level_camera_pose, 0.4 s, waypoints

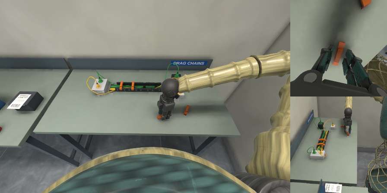R 116 633 396, -1 100 0, 28 0 -96, 36. Base. Head -8 50. Camera 667, 0 76 65, 100 0 0
R529658349499600500528500404036 B500500500 E500500

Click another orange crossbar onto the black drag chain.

R529658349499600500528500404000
